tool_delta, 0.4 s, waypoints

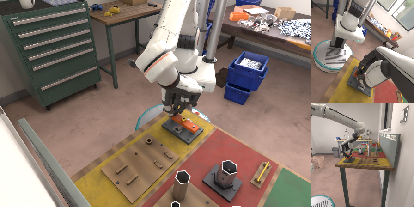R 85 484 545, -1 100 1, 69 -1 72, 19, tips 21 46 176, 34 87 178, 8 85 177, -14 60 80, -31 59 72. Base. Camera 556, 2 64 77, 100 -2 0

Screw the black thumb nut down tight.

R500499497500500496499t500499500i501501500m500501500r500500500l501499501 B500500500
